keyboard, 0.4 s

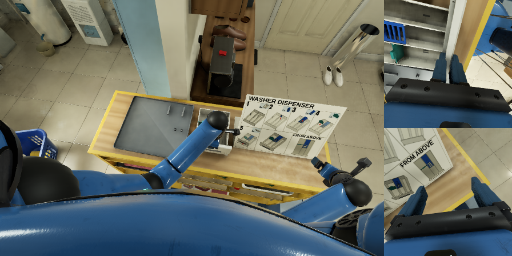R 542 717 185, 36 78 51, 81 2 -59, 94. L 89 779 310, -1 100 0, -16 0 -99, 13. Base. Head 9 63. Camera 907, 0 89 45, 100 0 0

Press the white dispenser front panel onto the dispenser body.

L> f11 x13
